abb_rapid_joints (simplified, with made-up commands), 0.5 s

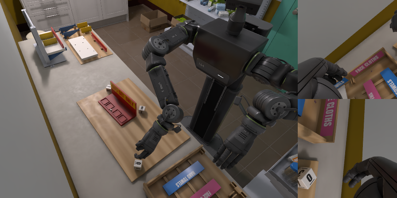R joints 98 -4 -116 70 52 -65 44, 639 54 132, 35 -53 -78, 83 56 -1, 48, tips 13 9 105, 20 69 105, 5 70 105, -8 33 56, -18 33 50. L joints 137 72 -122 120 81 -69 49, 486 298 275, 0 0 -100, -100 0 0, 81, tips 13 10 103, 18 -89 104, 3 -90 105, -11 -90 102, -24 -88 86. Torso joints 725. Base. Camera 870 329 828, -47 -48 -74, -75 67 3
T_ROB_R: MoveAbsJ [98.4,-3.8,-115.7,69.7,52.0,-65.0,44.0], v10, fine, tool0;
T_ROB_R: g_MoveTo 47.8;
T_ROB_R: Set_thumb [12.8,9.1,104.5];
T_ROB_R: Set_index [19.7,69.1,105.3];
T_ROB_R: Set_middle [5.1,69.8,105.4];
T_ROB_R: Set_ring [-8.3,33.3,55.8];
T_ROB_R: Set_little [-18.2,32.8,49.7];
T_ROB_L: MoveAbsJ [137.0,72.1,-122.0,120.5,80.8,-69.1,49.3], v10, fine, tool0;
T_ROB_L: g_MoveTo 80.6;
T_ROB_L: Set_thumb [12.6,10.4,103.3];
T_ROB_L: Set_index [17.7,-89.0,104.3];
T_ROB_L: Set_middle [3.4,-89.5,105.2];
T_ROB_L: Set_ring [-10.5,-90.1,102.1];
T_ROB_L: Set_little [-23.7,-87.9,85.7];
Set_torso [724.6];
Set_base [0.0,0.0,0.0];

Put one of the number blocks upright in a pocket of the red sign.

T_ROB_R: MoveAbsJ [84.2,-8.1,-109.7,58.7,34.4,-64.0,37.5], v150, fine, tool0;
T_ROB_R: g_MoveTo 47.9;
T_ROB_R: Set_thumb [12.8,8.7,104.5];
T_ROB_R: Set_index [19.7,70.0,105.4];
T_ROB_R: Set_middle [5.1,69.6,105.3];
T_ROB_R: Set_little [-18.0,32.8,49.6];
T_ROB_L: MoveAbsJ [137.9,71.9,-123.0,120.5,81.1,-68.9,49.3], v10, fine, tool0;
Set_base [-0.1,0.0,0.0];
